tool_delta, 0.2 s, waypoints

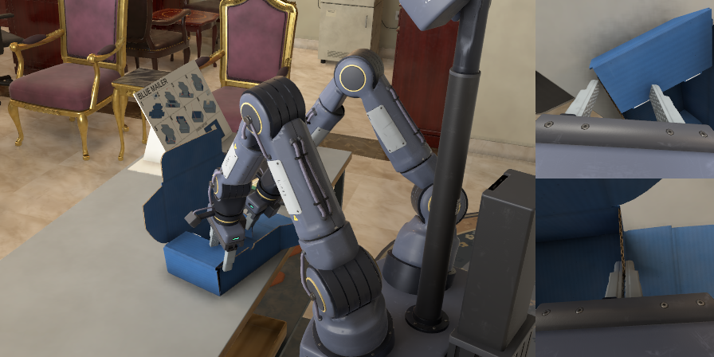R -29 894 1558, -36 89 28, 60 0 80, 2. L -90 851 1341, -13 96 25, -44 -28 86, 70. Base. Camera 945, 1 44 90, 100 -2 0

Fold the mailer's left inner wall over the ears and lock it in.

R497499504500498499498 L501499514515500501497
